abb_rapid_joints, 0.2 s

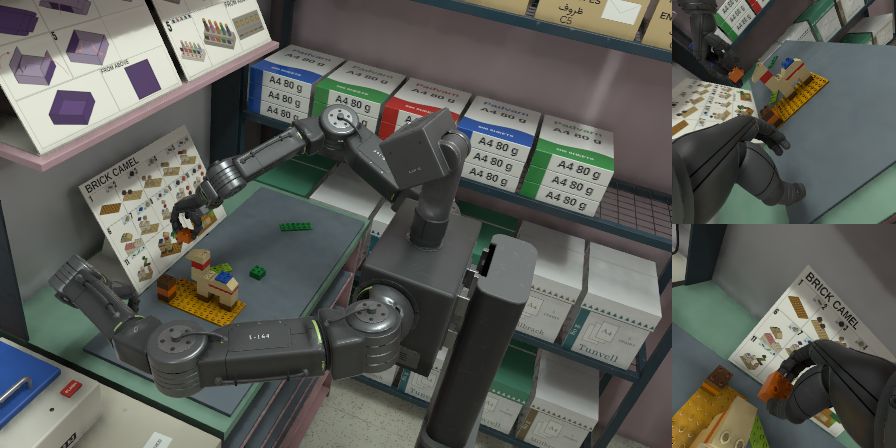R joints 112 20 -116 90 73 -62 81, 606 -46 183, -1 0 -100, 100 -6 -1, 26, tips 12 21 104, 19 59 105, 5 59 105, -8 35 47, -18 35 43. L joints 81 38 -84 60 119 -74 -74, 601 199 104, 0 0 -100, -1 100 0, 44, tips 12 -11 104, 20 -67 105, 5 -67 105, -8 -34 55, -18 -32 49. Torso joints 740. Base. Camera -49 920 1024, 24 -80 -56, -92 -38 14
T_ROB_R: MoveAbsJ [111.5,20.1,-115.8,90.3,73.1,-61.9,80.7], vmax, fine, tool0;
T_ROB_R: g_MoveTo 25.9;
T_ROB_R: Set_thumb [12.4,20.9,104.2];
T_ROB_R: Set_index [19.5,59.3,105.2];
T_ROB_R: Set_middle [4.7,59.5,105.1];
T_ROB_R: Set_ring [-8.1,35.4,47.2];
T_ROB_R: Set_little [-18.4,35.2,42.7];
T_ROB_L: MoveAbsJ [81.1,37.8,-84.2,59.7,118.8,-73.9,-74.1], vmax, fine, tool0;
T_ROB_L: g_MoveTo 44.0;
T_ROB_L: Set_thumb [12.3,-10.7,104.2];
T_ROB_L: Set_index [19.6,-67.3,105.3];
T_ROB_L: Set_middle [5.4,-67.2,104.8];
T_ROB_L: Set_ring [-8.0,-33.8,55.3];
T_ROB_L: Set_little [-18.2,-32.4,49.5];
Set_torso [740.5];
Set_base [0.0,0.0,0.0];

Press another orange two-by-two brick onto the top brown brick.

T_ROB_R: MoveAbsJ [107.0,10.0,-115.9,80.1,72.8,-59.2,79.6], vmax, fine, tool0;
T_ROB_R: g_MoveTo 10.8;
T_ROB_R: Set_thumb [15.4,45.9,95.2];
T_ROB_R: Set_index [18.4,46.3,102.2];
T_ROB_R: Set_middle [4.7,47.5,101.1];
T_ROB_R: Set_ring [-8.2,35.4,47.2];
T_ROB_R: Set_little [-18.2,35.4,42.9];
T_ROB_L: Set_thumb [12.3,-10.3,104.2];
T_ROB_L: Set_index [19.6,-67.1,105.3];
T_ROB_L: Set_middle [5.4,-67.7,104.7];
T_ROB_L: Set_ring [-8.0,-33.8,55.4];
T_ROB_L: Set_little [-18.0,-32.4,49.5];
Set_base [0.0,0.1,0.0];
